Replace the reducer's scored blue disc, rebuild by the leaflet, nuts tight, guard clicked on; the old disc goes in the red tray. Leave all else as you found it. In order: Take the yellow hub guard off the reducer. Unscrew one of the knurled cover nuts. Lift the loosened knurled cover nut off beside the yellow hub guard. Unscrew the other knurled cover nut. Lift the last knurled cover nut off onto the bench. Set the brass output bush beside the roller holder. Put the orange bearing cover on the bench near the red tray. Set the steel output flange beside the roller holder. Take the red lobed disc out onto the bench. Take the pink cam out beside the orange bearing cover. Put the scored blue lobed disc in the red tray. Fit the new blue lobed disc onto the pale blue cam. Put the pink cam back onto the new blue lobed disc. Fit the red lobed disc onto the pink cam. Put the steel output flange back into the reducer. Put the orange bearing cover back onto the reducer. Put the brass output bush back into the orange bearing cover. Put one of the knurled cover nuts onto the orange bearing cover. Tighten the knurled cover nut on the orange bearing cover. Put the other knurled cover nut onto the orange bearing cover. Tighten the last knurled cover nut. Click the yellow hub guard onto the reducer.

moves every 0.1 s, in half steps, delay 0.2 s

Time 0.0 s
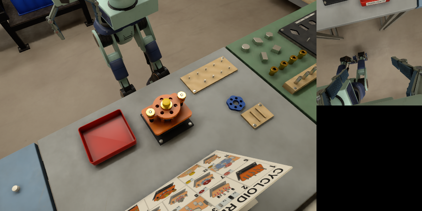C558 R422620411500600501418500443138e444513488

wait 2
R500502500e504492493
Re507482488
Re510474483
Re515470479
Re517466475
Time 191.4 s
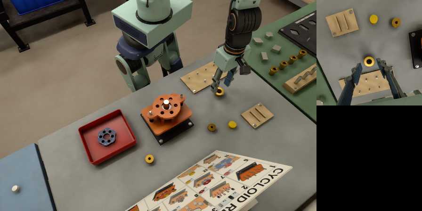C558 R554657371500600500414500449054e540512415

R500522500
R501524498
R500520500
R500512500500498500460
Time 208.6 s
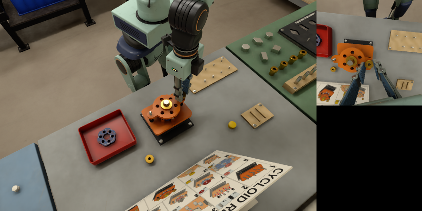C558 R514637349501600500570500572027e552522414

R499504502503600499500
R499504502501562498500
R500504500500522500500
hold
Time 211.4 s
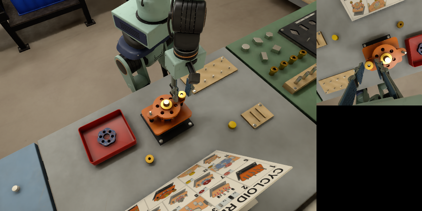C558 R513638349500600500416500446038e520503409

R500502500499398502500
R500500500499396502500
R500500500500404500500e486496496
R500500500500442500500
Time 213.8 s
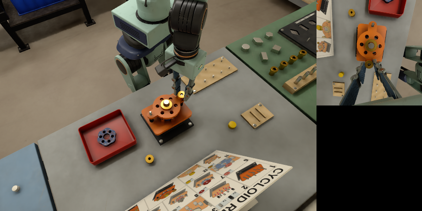C558 R514638349500600501427500569027e532508411

R498502496500606500500
R497502498499604502500e554538506
R497502498499606502500
R497502498502606501500
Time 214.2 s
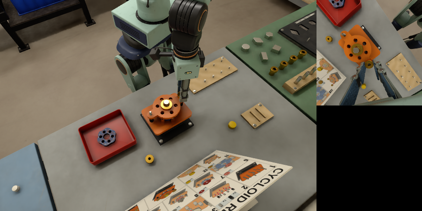C558 R514638349501600500498500600027e542514412

R498502499502604501500
R498502499502604501500e549550503
R497502501502606501500
R497502501502606501500
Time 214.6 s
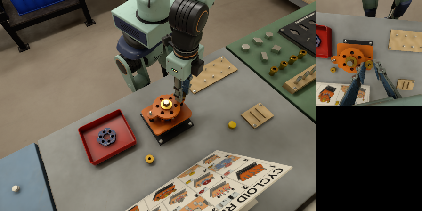C558 R514638349500600500570500571027e552522413

R499502502501606498500
R499502502501604498500e534548497
R500502500503598499500
R502502501503560499500
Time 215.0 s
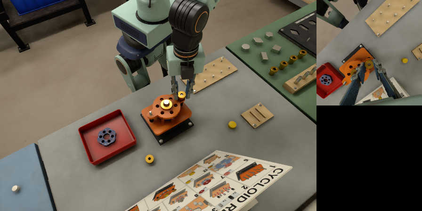C558 R513638349500600499600500498027e561532414

hold
R502502501500502500500
hold
R502502501500498500511
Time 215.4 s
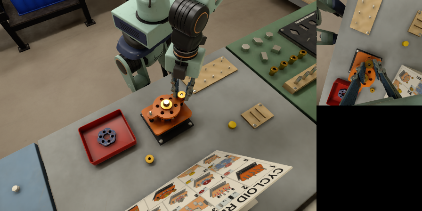C558 R513638349500600500593500463027e565538414

R502502501500492500500
R502502501500478500500
R500500500500444500500
R498500499500414500500
R498498499500398500500e472462500
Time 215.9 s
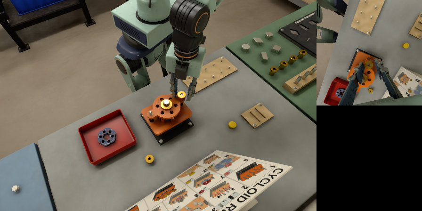C558 R514638349500600500597500475038e563535414

R500498500500396500500
R500500500499396502500
R500500500497398501500
R500500500500396500500e462458499
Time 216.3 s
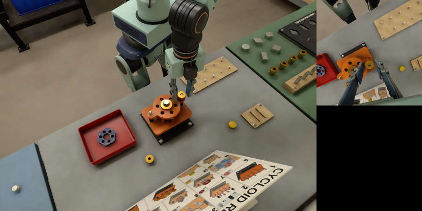C558 R513638349500600500591500541038e558529413

R500500500500396500500
R500500500499396502500
R499498502499396502500
R500498500500396500500e455466495
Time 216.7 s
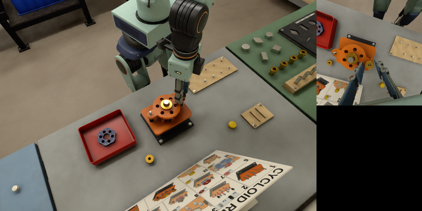C558 R514638349500600500535500594038e549519413

R498500499500396500500
R500500500500398500500
R500500500500398500500
R500498500497396501500e456478496
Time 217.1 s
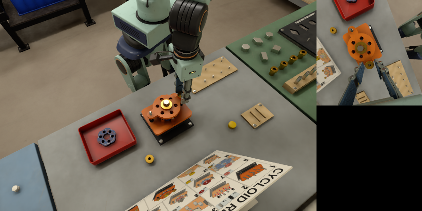C558 R513638349500600500457500590038e538512411

R500498500497396501500
R500500500500398500500
R500500500502398501500
R500500500499398502500
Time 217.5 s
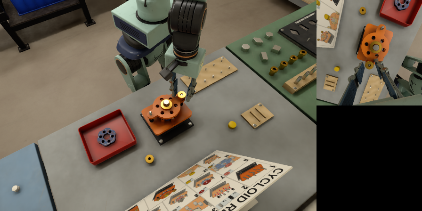C558 R513638349500600499405500533038e528506410

R500500500499396502500
R500500500500396500500e471492495
R500500500500398500500
R500500500500396500500
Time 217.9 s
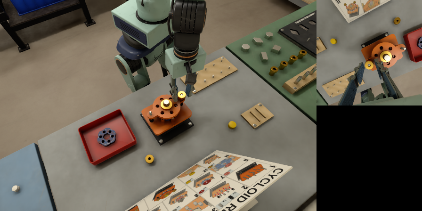C558 R513638349500600500415500447038e518503408

R498500499499396502500
R501498498499396502500
R502498501500406500500
R500500500500442500500
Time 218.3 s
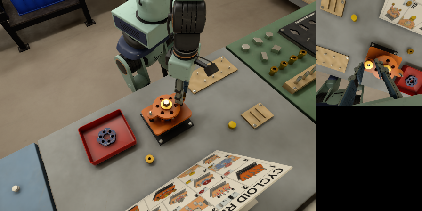C558 R513638349500600500470500405038e514502407

R498500499500480500500
R500500500
hold
R500500500500502500462
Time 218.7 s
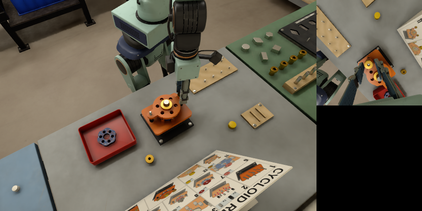C558 R513638349500600500515500401038e510501406

R500500500500508500500
R500500500500520500500
R500500500500554500500e519502504
R501500498498588499500
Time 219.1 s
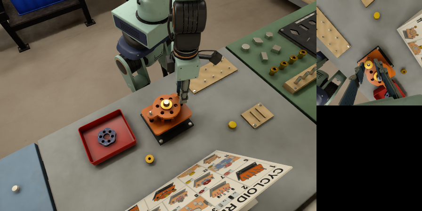C558 R513638349500600500511500401028e511501407

R501500498498602499500
R500500496501606498500
R500500496501604498500
R500500496500604500500e535510507
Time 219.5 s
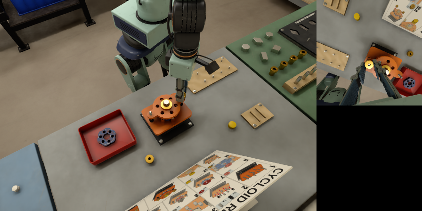C558 R513638349500600500457500410027e515502408

R500502496500606500500
R500502496499604497500
R500502496498604499500e538514506
R500502496500606500500
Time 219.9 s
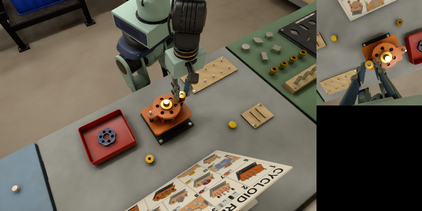C558 R513638349500600500405500468027e521504409

R500502496500606500500
R498502496500606500500e547522506
R498502496500604500500
R498502496500604500500
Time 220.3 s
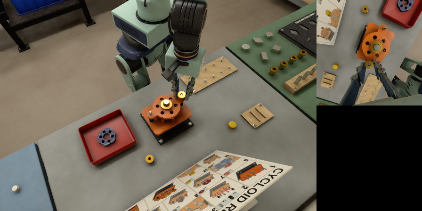C558 R514638349500600501411500545027e530507410

R498502496500604500500e552530507
R499502497500606500500
R499502497500604500500
R498502499500606500500e555542504
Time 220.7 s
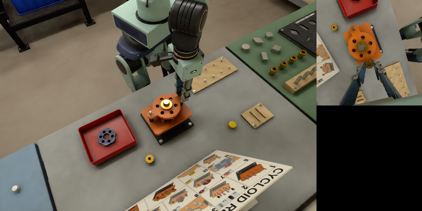C558 R514638349501600500469500595027e540513412

R498502499502606501500
R498502499502604501500
R498502499502604501500
R498502499500604500500
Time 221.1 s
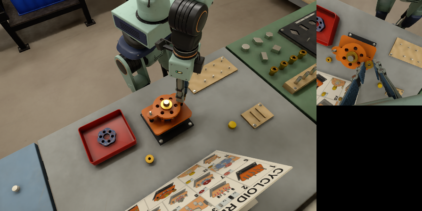C558 R514638349500600500547500588027e551521413

R500502500501606498500e539548500
R500502500501604498500
R500502500503602499500
R500502500501596498500
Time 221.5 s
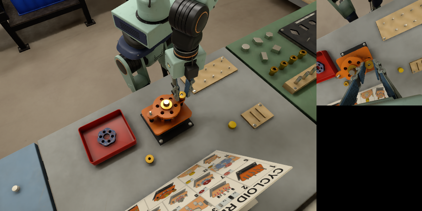C558 R513638349500600500596500528027e560530414

R500502500500562500500
hold
hold
hold
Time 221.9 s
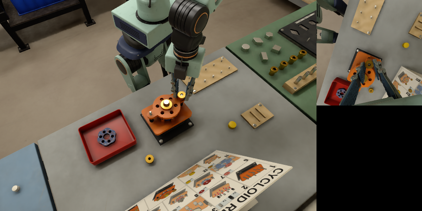C558 R513638349500600500593500464027e565537414

R502502501500492500511e501504498
R502502501500478500500
R500502500500444500500
R498500499500414500500
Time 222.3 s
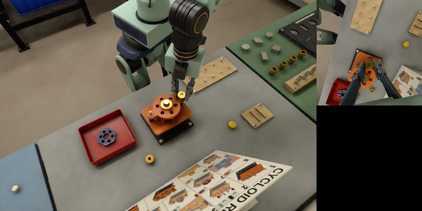C558 R513638349500600500594500465028e565538413

R498498499500400500500e472462500
R502500501499396502500
R502500501499394502500
R500500500500396500500
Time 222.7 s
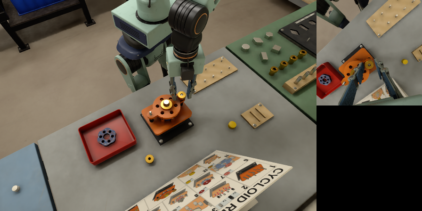C558 R513639349500600500598500521038e560531413

R498498499500398500500e461460496
R500498500498396499500
R500500500498394499500
R498500499499398502500
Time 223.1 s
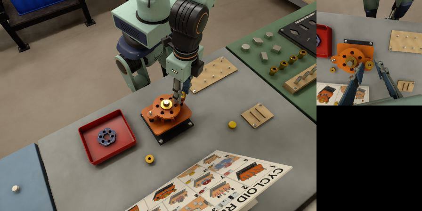C558 R513639349500600500553500585038e552522413

R500500500499398502500e460470498
R502500501499396502500
R500500500500396500500
R498498499500396500500
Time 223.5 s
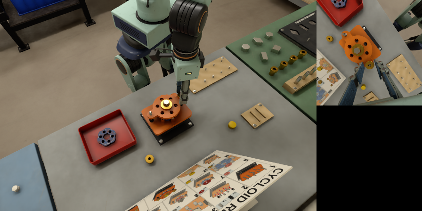C558 R513639349500600500467500594038e539512412

R498498499499396502500
R500500500499396502500e461482496
R500500500500396500500
R500500500500396500500
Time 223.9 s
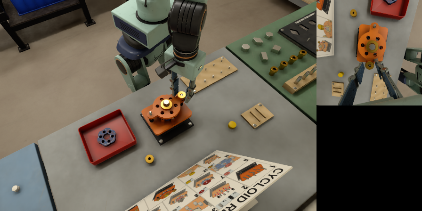C558 R513638349500600500414500551038e531508410

R500498500499396502500
R500500500499398502500
R500500500500398500500e472492493
R500500500500398500500
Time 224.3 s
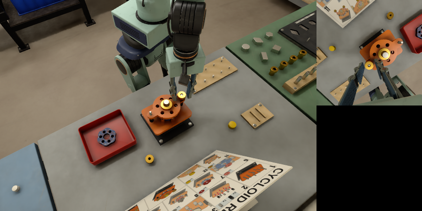C558 R513638349500600500404500473038e522504409

R500500500499396502500
R499500502499398502500
R500500500500396500500
R500500500500404500500
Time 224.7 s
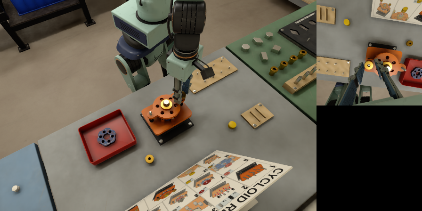C558 R513639349500600500451500413038e515502407

R500500500500442500500
R500500500500480500500
hold
hold
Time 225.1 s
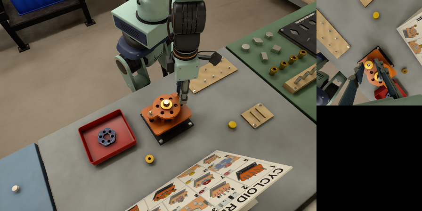C558 R513639349500600500514500401038e511502406

R500500500500510500462
R500500500500522500500
R500500500500554500500e519502504
R500500500500588500500
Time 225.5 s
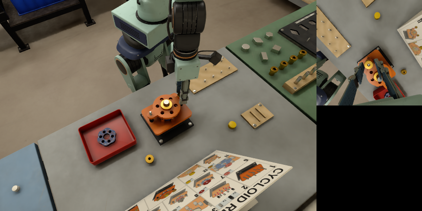C558 R513639349500600500511500401036e511502406

R502500497500602500500
R502500497501604498500
R502500497501604498500
R500500496500604500500e535510507
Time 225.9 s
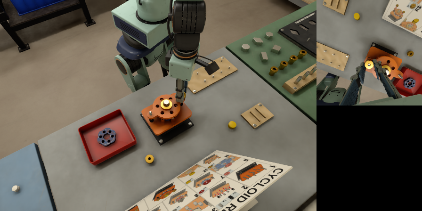C558 R513639349500600500448500414028e516502407

R500500496500606500500
R500500496498604499500
R500500496498606499500
R500500496499606497500e543518506
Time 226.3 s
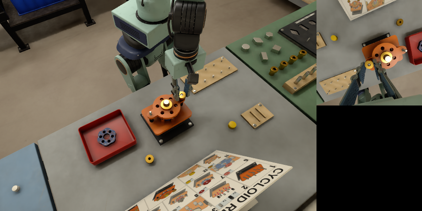C558 R513639349500600501406500467028e522504409

R499500495501606498500
R499500495500606500500
R498500496499604502500
R498500496499606502500
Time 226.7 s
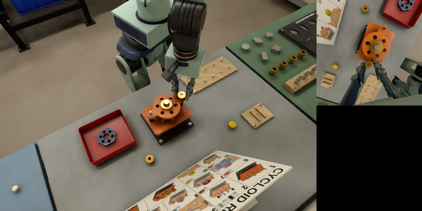C558 R514639349500600501411500545028e531508410

R498500496500606500500e554532506
R498500496500606500500
R498500496501604503500
R498500499502604501500
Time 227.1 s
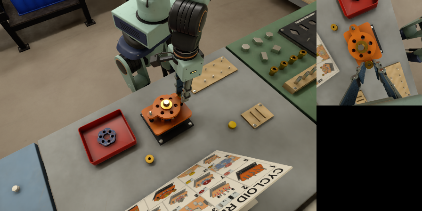C558 R514639349501600500470500595028e540513412

R498500499500606500500
R498500499500606500500e551548504
R498500499502604501500
R498502499503604499500
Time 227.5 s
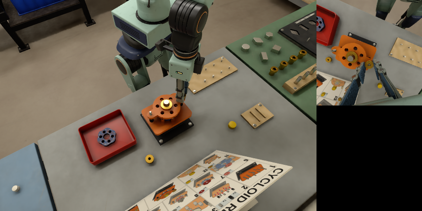C558 R514639349500600500547500588028e550520413

R498502499501604498500
R500502500500602500500e534546501
R500502500500602500500
R500502500501596498500
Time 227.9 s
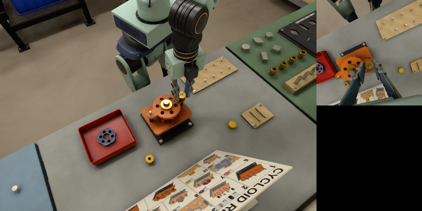C558 R513639349500600500596500528028e560530413

R500500500501562498500
hold
hold
R502500501500500500500
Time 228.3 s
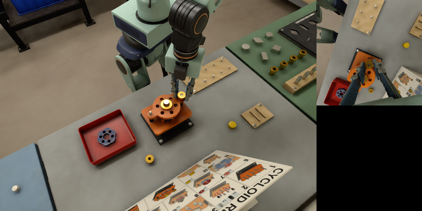C558 R513639349500600500593500464028e565538413

hold
hold
R502500501500492500510
R502500501500478500500e498498499
R500500500500444500500
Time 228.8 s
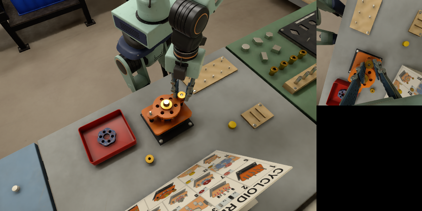C558 R513639349500600500593500463028e565538413

R498500499500412500500
R500500500500400500500
R500500500499396502500e469460501
R500500500499394502500
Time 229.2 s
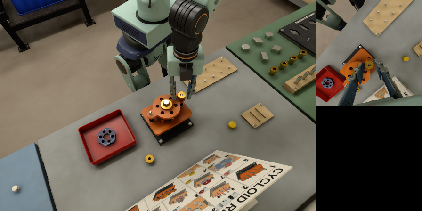C558 R513639349500600500599500512038e562534413

R500498500500396500500e463460500
R500498500500396500500
R500500500500396500500
R500500500498394499500e456460496
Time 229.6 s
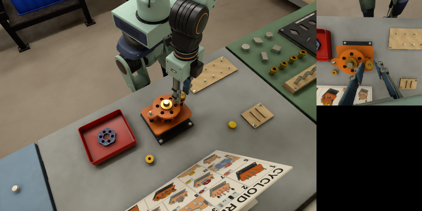C558 R513639349500600500552500585038e552522413

R500498500498396499500
R500498500499396502500
R500500500499396502500
R500500500499396502500
